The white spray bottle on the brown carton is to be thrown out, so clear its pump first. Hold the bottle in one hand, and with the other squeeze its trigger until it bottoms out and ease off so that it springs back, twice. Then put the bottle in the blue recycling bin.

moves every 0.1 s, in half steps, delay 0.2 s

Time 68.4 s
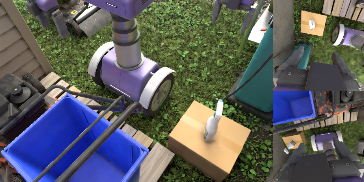C554 R419613401500600500421500562094e414512463 L570622404500600500421500562094e533504433

hold
R500504500 L500504500
R500512500e500512500 L500512500e500512500
R500524500e500524500 L500524500e498524502
R500534500e500536502 L500534500e498536502
R500542500e500542500 L500542500e500542500
R500552500e500546496 L500550500e504546496
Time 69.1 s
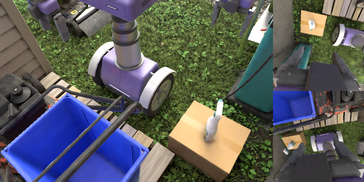C554 R419617401500600500422500562094e415515463 L570626404500600500421500562094e534507433

R500550500e500544496 L500550500e504546496
R500544500e500542500 L500544500e502542498
R500540500e500540500 L500540500e500540500
R500540500e500540500 L500540500e500540500
R500540500e500540500 L500542500e500542500
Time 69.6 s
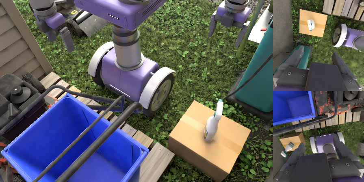C554 R419630401500600500422500562094e415527462 L570639404500600500421500562094e534519432

R500542500e500542500 L500542500e500542500
R500542500e500542500 L500542500e500542500
R500540500e500542500 L500540500e500542500
R500540500e500540500 L500540500e498540500
R500538500e500540502 L500538500e498540500
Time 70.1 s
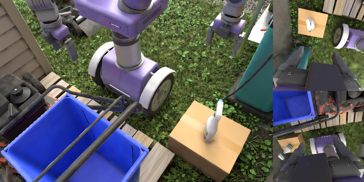C554 R419642401500600500422500562094e415541462 L570652404500600500421500562094e534533432

R500538500e500540502 L500538500e500540502
R500540500e500540500 L500540500e500540502
R500542500e500540500 L500542500e500540500
R500540500e500540500 L500540500e500540500
R500532500e500538504 L500532500e496536504
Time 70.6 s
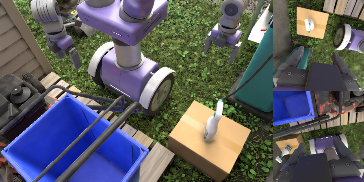C554 R419652401500600500421500562094e415550462 L570661404500600500421500562094e534542432

R500520500e500528506 L500520500e494528506
L500508500
hold
hold
hold
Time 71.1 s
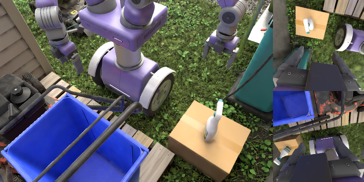C554 R419658401500600500421500562094e415558463 L570667404500600500421500562094e533550433

hold
L502508494500498500476
L504518488500496500500
L506530480500492500500
L510542472500488500500
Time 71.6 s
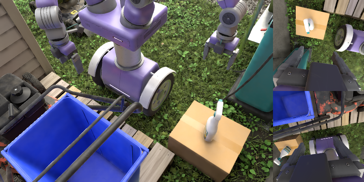C554 R419658401500600500422500562094e415558463 L570668403500600500421500561094e534550432

L514556460500484500500
L516568452500482500500
L518576448500480500500
L520580446500478500500
L520578446498480498500
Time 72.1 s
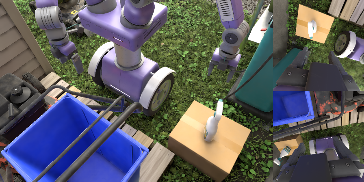C554 R419658401500600500421500562094e415558463 L574685392499600501412499548070e542565419

L518572450498480498500
L514560458500484500500
L510548466500488500500
L508532476498490498500
L506520486
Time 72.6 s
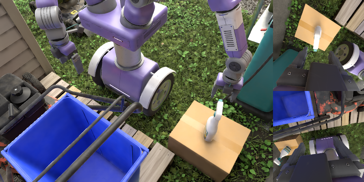C554 R419658401500600500421500562094e415558463 L579703380499600501405499532070e547583407

L504510494500498500500
hold
hold
hold
L500506500
L500516500
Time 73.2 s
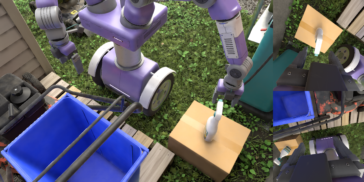C554 R419658401500600500422500562094e415558463 L580706378500600500405500530070e547586406

L498530500
L500542498
L500550500
L498552500500502500500
L498550500
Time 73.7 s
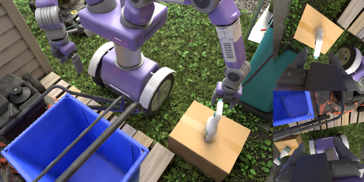C554 R419658401500600500421500562094e415558463 L579714377500600500405500530070e549593404

L500546498
L500534498
L500520500
L500510500
hold
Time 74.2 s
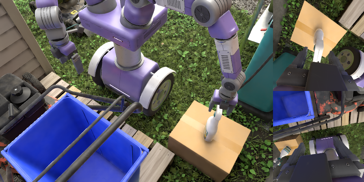C554 R419658401500600500421500562094e415558463 L579725377500600500405500531070e550603403

hold
L500500500500502500460
L500500500500502500460
L500500500500500500460
hold
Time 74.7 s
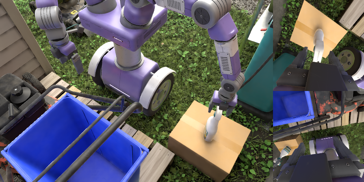C554 R419658401500600500422500562094e415558463 L579726377500600500405500531070e551603403

L500500502500500500460
L500500500500500500460
L500500500500500500470
hold
hold
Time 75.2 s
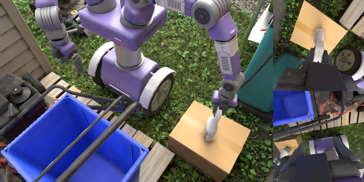C554 R419658401500600500421500562094e415558463 L579726377500600500405500531030e551603403

hold
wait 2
R500500498498500500488 L500494500
R500496498496498500500 L500486500
R500492498494496500500 L498468500
R500488496490494502500 L498450498
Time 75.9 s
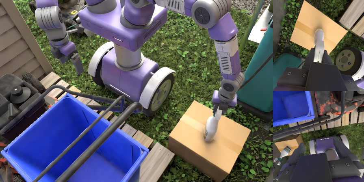C554 R419658401500600499421500562094e415558463 L579726378500600500405500531028e550603403

R502484494486492502500 L490432500498502498500
R502480492482492502500 L480424500500504500500
R502476492480490502500 L468416500500506500500
R502472490478488502500 L456414502500508500500
R502470490476486502500 L444414504500510500500
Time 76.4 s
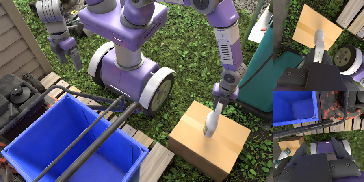C554 R420653399499599485417507555082e414553469 L575709378500600500406500534028e546586405

R502470490476486502500 L434414506500510500500
R504470490476488502500 L430416504500512502500
R504470490476488502500 L428416504500512502500
R504470490476486504500 L428416504500512500500
R502470490476486504500 L428414504500512500500
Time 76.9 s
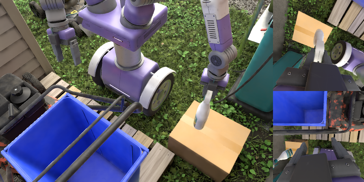C554 R421646396500594465411516543082e414548477 L559688379500600500409500542028e536569410

R502470488476488502500 L428416504500512500500
R504468490476488502500 L428416506500514500500
R504468490476486502500 L428416504500514500500
R504468490474486502500 L428416504500512500500
R504470490474488502500 L428416504500512500500
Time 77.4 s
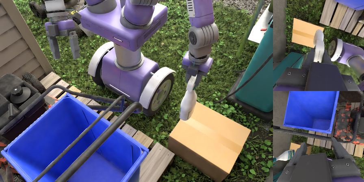C554 R422636393504582443406522525082e413543486 L537664380500600500416500554028e523548427

R506468492476488502500 L428416504500512500500
R504468492476488504500 L428416504500512500500
R504468490476486504500 L426416504500514500500
R504468490476486502500 L428416504500514500500
R504466492476488502500 L428416504498512500500
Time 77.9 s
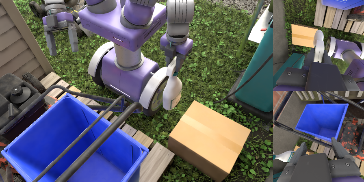C554 R423628390510567426403523507082e413541491 L517642381500600501423500564028e521541443

R504468492476488502500 L428416504498512500500
R506466492476488502500 L428416504500512500500
R504468492476488502500 L426416502500512500500
R504468494476486502500 L428416504500514500500
R506466494476486502500 L428416504500514500500
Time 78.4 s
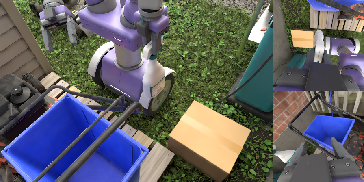C554 R424620388518550416403522492082e412541494 L499622382500600501430500571028e521540450

R506466494474486504500 L426418504498512500500
R508468494474486504500 L424424500498512500500
R506468494476488502500 L422432496500512500500
R508470496476488502500 L418444488500514500500
R512472498476486502500 L414456482500514500500
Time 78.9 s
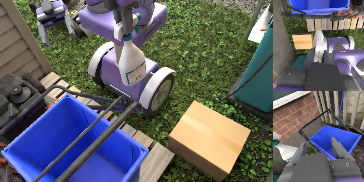C554 R426610386529528409404514474082e409541494 L477599382500600500440500580028e518540445

R516474502476486502500 L408468474498512500500
R516474502476488502500 L406478468498512502500
R518478504478490502500 L410486466500512502500
R518484506482490502500 L418492468500510500500
R514488506486492502500 L432494472500508500500
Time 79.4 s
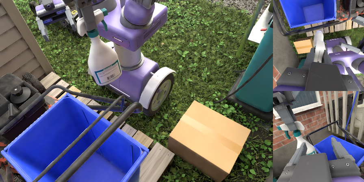C554 R430603386540509409408505461082e408543491 L452592375500600500450500587028e504544428

R512490506488494500500e506502490 L446492480500506502500
R510494506492496500500 L466492486500504502500
R508496504496496500500 L480494492
R502498502498498500500 L492496496500502498500
hold
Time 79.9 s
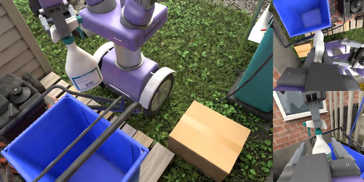C554 R433600387545500410410501455082e408543489 L439591369499600500455499589028e493549419

hold
hold
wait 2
R504500490
R512500478502500498500 L500494502
R520500460504500494500
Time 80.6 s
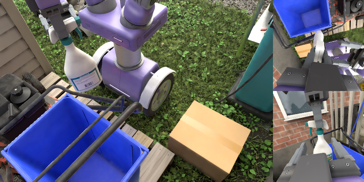C554 R433600387545500411411500455082e408544488 L439591369500600500455500590028e493549419

R526502448504500494500
R528502444502500494500
R528500446
R526500452
R522500460
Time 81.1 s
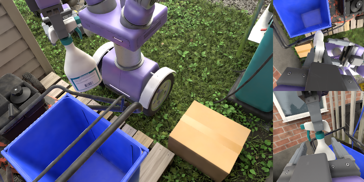C554 R440601374545500411411506455082e412547478 L439591369500600500455500590028e493549419

R514500470
R508498482
R504498492
hold
hold
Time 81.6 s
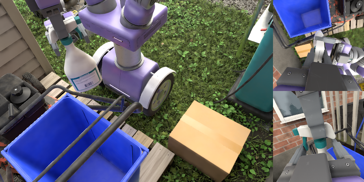C554 R444601366545500411411506455082e414550473 L439591369500600500455500590028e493549419

R500500502500500500460
R500500502500500500460
R500500502500500500460
R498500500500502500462
hold
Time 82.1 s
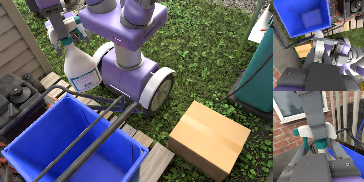C554 R445601366545500411411506455062e414550473 L439591369500600500456500590028e493549419

hold
hold
R496496500500500498500
hold
hold
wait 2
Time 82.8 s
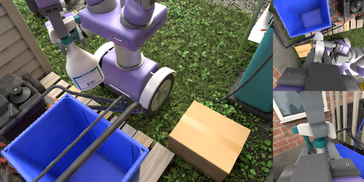C554 R444601366545501411411505455051e414550473 L439591369500600500455500589028e492549419

R498494500500500498531
hold
hold
hold
hold
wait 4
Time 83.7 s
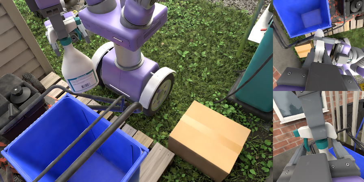C554 R444601366545500410411506456082e414550473 L439591369500600500455500590028e493549419

hold
R500500500500500500460
R500500500500500500460
R500500502500500500460
hold
R498500500500500500465
hold
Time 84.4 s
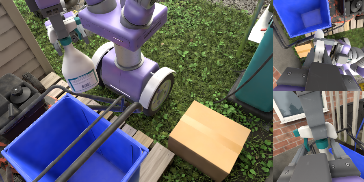C554 R445601366545500411411506455066e414550473 L438591369500600500456500590028e493549419

hold
L502498502500500500500
hold
hold
R498496500500502498530
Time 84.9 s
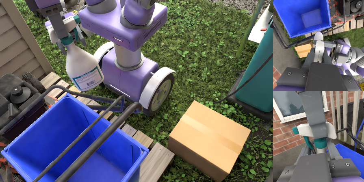C554 R444601366545501411411505455052e414550473 L439591369500600500455500589028e493549419

hold
hold
hold
hold
hold
hold
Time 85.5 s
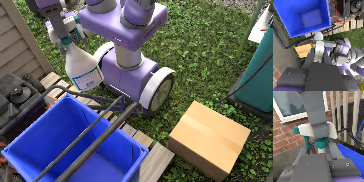C554 R445601366545500411411505455067e414550473 L439591369500600500456500590028e493549419

hold
R498500506
R494500516
R484500532
R474500552e488482536
